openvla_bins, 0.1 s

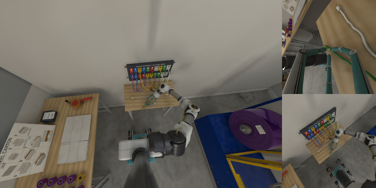R 72 114 1166, -62 65 44, 58 1 81, 22, tips 0 -17 200, 15 9 200, -15 9 200. Base. Camera 1137, 0 -45 -90

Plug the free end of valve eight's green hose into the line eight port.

126 131 132 128 128 129 31 128 128 128 128 128 128 128 128 128 128 128 128
